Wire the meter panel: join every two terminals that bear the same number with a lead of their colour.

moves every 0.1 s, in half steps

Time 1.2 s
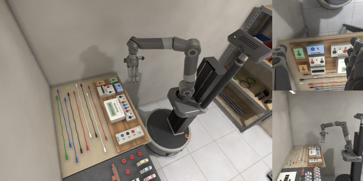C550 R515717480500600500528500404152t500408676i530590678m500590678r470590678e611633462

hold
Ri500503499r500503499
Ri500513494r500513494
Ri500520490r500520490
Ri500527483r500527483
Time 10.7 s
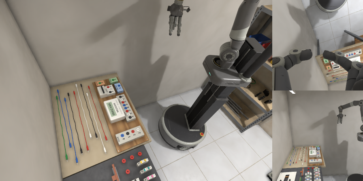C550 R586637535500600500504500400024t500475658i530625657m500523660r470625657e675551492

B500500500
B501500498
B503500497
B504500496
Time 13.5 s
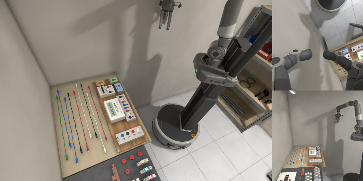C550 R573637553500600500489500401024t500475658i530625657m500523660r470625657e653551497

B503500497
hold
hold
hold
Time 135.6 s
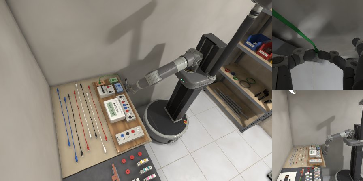C550 R494824527454568557588529536004t500483658i530594676m500511660r470595676e557692446

R514490500t500513492i500503499m500481489r500502499
R528478500t500517489m500475484
R536466500502500498500t500518488i500501500m500475483r500501500
R543458499507498497500t500519487m500474482r500499500
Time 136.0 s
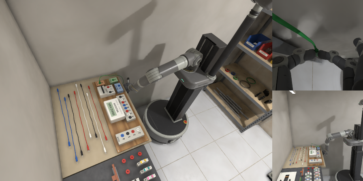C550 R501818527455568557589528537004t500483659i530596675m500510660r470596675e556686445

R545446497513496496500r500498501
R545436497517496497500i500499501m500473482
R539430496519496495500e551480433
R535430495519496493500e560482428
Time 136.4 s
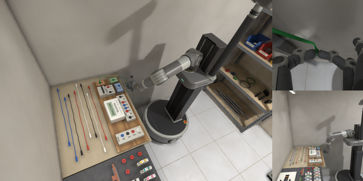C550 R510804526455562563588520544004t500483659i530595676m500510661r470595676e563679435

R528426492519496493500
R524424492521496493500
R520424489521496493500
R516424486519498493500m500472479
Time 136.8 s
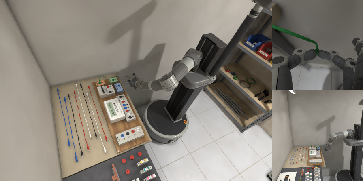C550 R515787524455555571587508549004t500484658i530595676m500511662r470595676e577675420

R512422486517498495500
R508424485515498494500
R506432485
R506444487504500499500
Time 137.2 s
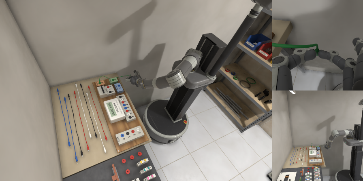C550 R517770520456551574586501550004t500484658i530595676m500511662r470595676e584662416

R504456486
R502470490
R499486496
R498496500
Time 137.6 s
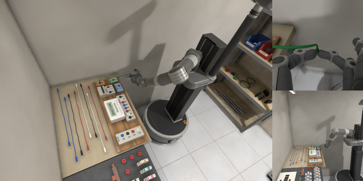C550 R518765519456550575586500550004t500484658i530595676m500511662r470595676e586654417

Rt500517488m500471477
hold
R500500500
R500492500e497488504
R500478500e497474504
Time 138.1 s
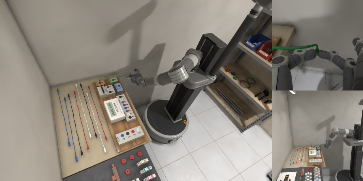C550 R518763518456550575586500550004t500484658i530595676m500511662r470595676e586652418

R500462500e500462502
R500452500e502452500
R500454500e500452500
R500458500e500456500
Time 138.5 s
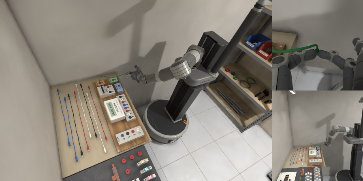C550 R518753519456550575586500550004t500484658i530595676m500511662r470595676e586643418

R500460500e500462500
R500462500e500462500
R500462500e500462500
R500462500e500462500
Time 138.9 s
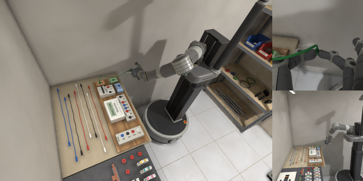C550 R517744518456550575586500550004t500484658i530595676m500511662r470595676e586634418

R500464500t500519488m500470477e500464500
R500472500e498474498
R500486500e496488499
Re498498500
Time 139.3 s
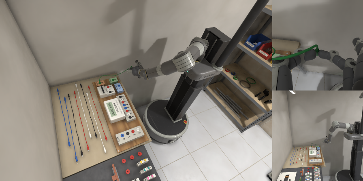C550 R518740518456550575586500550003t500485658i530595676m500511662r470595676e585628418

hold
hold
hold
hold
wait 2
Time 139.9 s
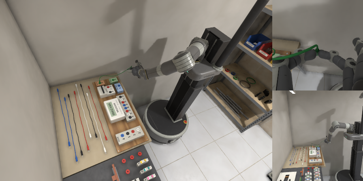C550 R517740518456550575586500550003t500485658i530595676m500511662r470595676e585628418

B506500500
B518500500
B532500500
B544500500
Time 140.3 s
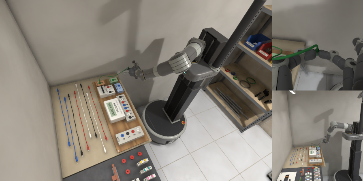C550 R509740514456550574586501551003t500485658i530595676m500511662r470595676e579628414

B552500500
B557500500
B557500500
B553500500
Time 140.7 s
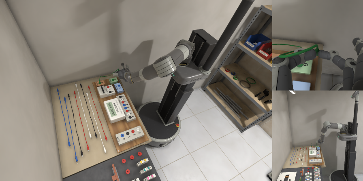C550 R485740504456550575586500550003t500485658i530595676m500511662r470595676e556628404

B545500500
B534500500
B520500500
hold
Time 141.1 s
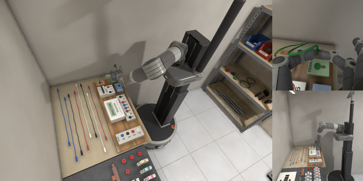C550 R474740498457550575586500550003t500485658i530595676m500511662r470595676e542628398

hold
hold
hold
hold
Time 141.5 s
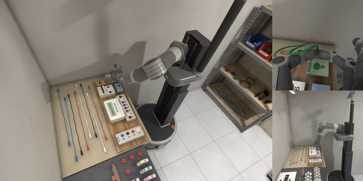C550 R474740498456550575586500550003t500485658i530595676m500511662r470595676e542628398

hold
hold
hold
hold
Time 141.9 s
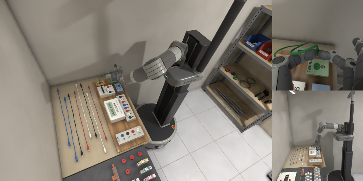C550 R474740498456550575586500550003t500485658i530595676m500511662r470595676e542628398

hold
hold
R504486488
R506470475498500500500
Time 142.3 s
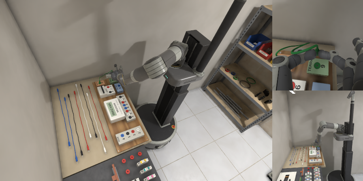C550 R475738498456550575586500550003t500485658i530595676m500511662r470595676e543626398

R509462457492500497500
R511460445485500494500
R510466435475502490500e512386551
R513474431470502487500e505384572
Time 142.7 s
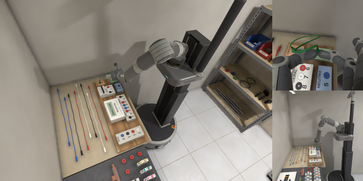C550 R477730483460563567587503550003t500485658i530595676m500511662r470595676e546605405

R512480425466502487500
R510484421462502484500
R511490419460502482500
R510494421458502481500
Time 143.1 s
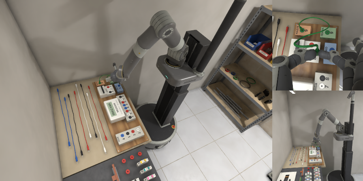C550 R480728465469583546588506547003t500485658i530595676m500511662r470595676e545583426

R510498423460502482500
R509502429460504482500
R508506432462504482500
R506508436462502482500
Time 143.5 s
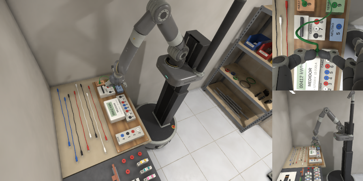C550 R483728451480595525590507544003t500485658i530595676m500511662r470595676e540575447

R508510438462502482500
R507514440462504482500
R507516442463504480500
R509518445465502480500
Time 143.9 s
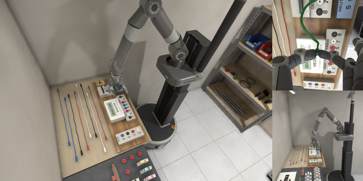C550 R485731437494600500592506540003t500485658i530595676m500511662r470595676e531577466

R506520450464502482500
R505520454466504483500
R505522456467504481500
R505526456465502480500
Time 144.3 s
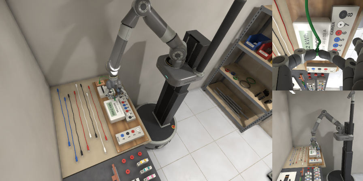C550 R487736424509596473593502537003t500485658i530595676m500511662r470595676e519588487

R504530458463502480500
R504536462465504480500
R501544470467504481500
R499544484474504484500e480626588
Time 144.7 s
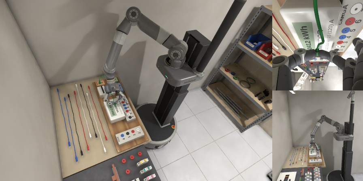C550 R488743417520586453594498535003t500485658i530595676m500511662r470595676e510613508

R496538501485502492500e492592562
R497528508e499554534
R499520504e499532518
R500514500e500522512
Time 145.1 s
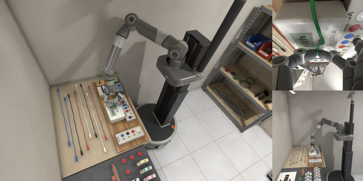C550 R487750417523582447594496535003t500485658i530595676m500511662r470595676e509628517

R500514502e500518510
R500510502e499512504
Re500506502
hold
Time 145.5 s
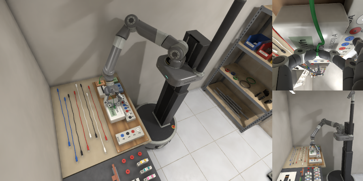C550 R487751417523582447594496535003t500485658i530595676m500512662r470595676e509630519

hold
Rt500511494m500482489
Rt500501499m500498499
Rt500499500m500501500
Rt500497500m500503500
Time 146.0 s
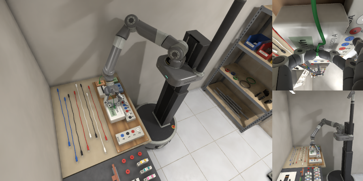C550 R487751417523582447594496535004t500484658i530595676m500512662r470595676e509631519

R500502498t500495500m500504500
Rt500493500i500507497m500509499r500507497
R500500500t500491500i500517491m500510499r500517491
Rt500494500i500517490m500507499r500520488
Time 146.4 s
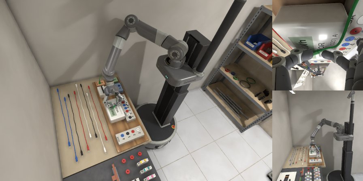C550 R487752417523582447594496535022t500476658i530607671m500521661r470606671e509631519

Ri500514491m500503499r500516489
Rt500499500i500511491m500501499r500514490
Ri500510492r500510492
Ri500505496
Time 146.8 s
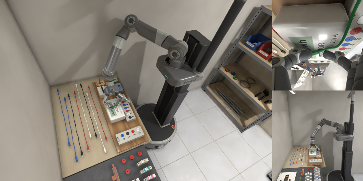C550 R487751417523582447594496535025t500475658i530619662m500523661r470623659e509631519

Ri500505496
Ri500504496
Rr500501499
Ri500503497
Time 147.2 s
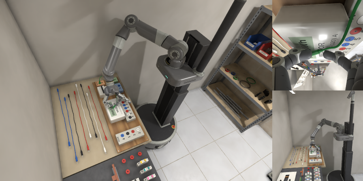C550 R487751417523582447594496535025t500474658i530621661m500523660r470624657e509631519

R500494500i500505496
R500482500e505494507
R502472498506500503500i500503497e505474497
R505466497517500507500e501440468
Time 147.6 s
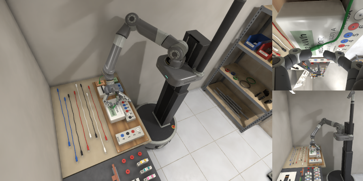C550 R487747417521584450594497534025t500474658i530625657m500523660r470625657e510628519

R503470494521498507500e499436455
R503484496514498504500e498466471
R500496500504500501500e499490492
hold
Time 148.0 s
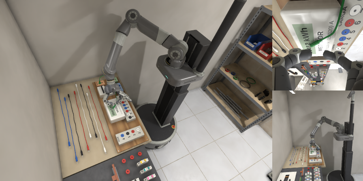C550 R488744417519588457594496534025t500474658i530625657m500523660r470625657e510619513

hold
R502492498509502507500e503468478
R502486498522506516500e507432444
R505484495529510521500e510410410
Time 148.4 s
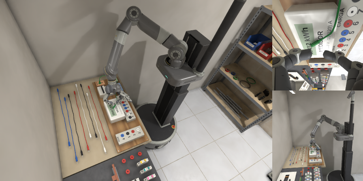C550 R488743417513592464595499532025t500474658i530625657m500523660r470625657e510612507

R505486493533512525500e518402381
R503488494532514527500e526410370
R503490494529518525500e529430379
R505492497525522522500e529450393
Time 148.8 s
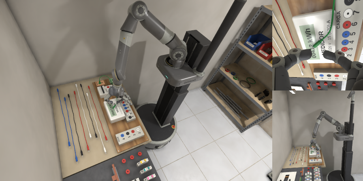C550 R488740416490599488597513521025t500474658i530625657m500523660r470625657e515593482

R505494497523522522500e527466405
R501494496517526521500
R501496496501534516500e523480443
R500498498488538512500
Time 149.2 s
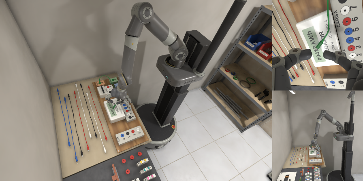C550 R488739415475597498597525500025t500474658i530625657m500523660r470625657e521587465

R502500502480540509500
R500502502473534502500
R502504502468528495500e485508558
R499506506465526493500
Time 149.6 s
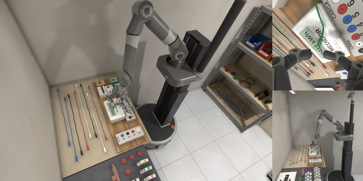C550 R488739415472595487593524473025t500475658i530625657m500523660r470625657e521586468

R499508506463522488500
R499508504460518486500
R498508502462516484500
R495512503470512487500
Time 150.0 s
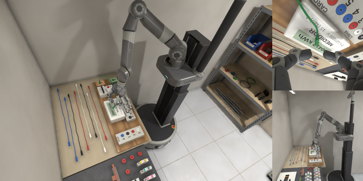C550 R488741416479590463589502454025t500475658i530625657m500523660r470625657e515596493

R496514501479506493500
R498508500
R500502500
hold
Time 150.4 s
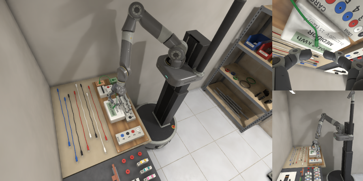C550 R488743415480588457588497453025t500475658i530625657m500523660r470625657e513603504

hold
R498514502500500498500e492520511
R500530502500498498500e484542522
R500534502e485552532
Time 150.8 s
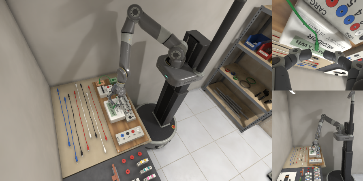C550 R488747416482589457589496454025t500475658i530625657m500523660r470625657e512608506

R500530500e487554530
R500524500e490544523
R500516500e495532519
R500508500
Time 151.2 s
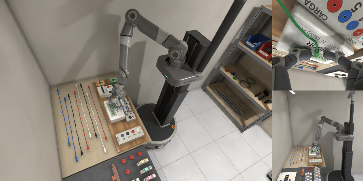C550 R488752416482589457589496454025t500475658i530625657m500523660r470625657e509618511

hold
hold
hold
Rt500505500m500494500
hold
